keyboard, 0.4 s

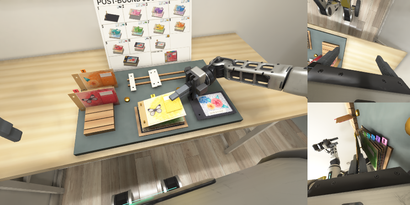R 68 382 294, -83 21 -52, 21 98 5, 4. L -324 248 88, 0 100 0, -96 0 -26, 110. Base. Head -15 54. Camera 1248, 0 81 58, 100 0 0

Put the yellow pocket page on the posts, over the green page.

R> f2 x4
